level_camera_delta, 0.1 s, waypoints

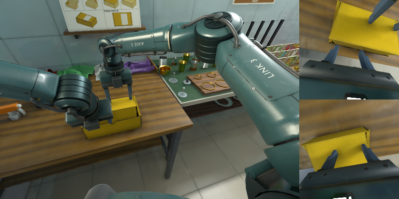R -124 337 411, 1 100 -5, 96 1 29, 75. L -174 341 284, -12 91 40, 95 0 30, 62. Base. Camera 439, 0 64 77, 100 0 0

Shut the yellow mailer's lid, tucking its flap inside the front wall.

R503513494500499500501 L460488472500500500500 B500500500
